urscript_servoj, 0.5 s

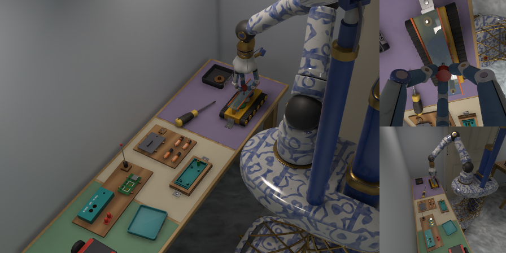R joints 81 42 57 117 -49 48 -128, 387 -238 877, 0 1 -100, -67 74 0, 20, tips 0 -17 146, 17 10 146, -15 9 146. Torso joints 529. Base. Camera -288 1042 2102, 42 -57 -70, -84 -55 -6
servoj([1.4208, 0.7411, 0.9989, 2.0466, -0.8536, 0.8420, -2.2255])
rq_move(219)
set_thumb([0.000, -0.017, 0.146])
set_index([0.017, 0.010, 0.146])
set_middle([-0.015, 0.009, 0.146])
set_torso([0.529])
set_base([0.000, 0.000, 0.0000])

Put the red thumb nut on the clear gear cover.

servoj([1.4080, 0.7451, 0.9895, 2.0462, -0.8589, 0.8397, -2.2137])
rq_move(246)
set_thumb([0.000, -0.007, 0.141])
set_index([0.003, 0.002, 0.139])
set_middle([-0.002, 0.001, 0.139])
set_base([0.000, 0.000, -0.0001])
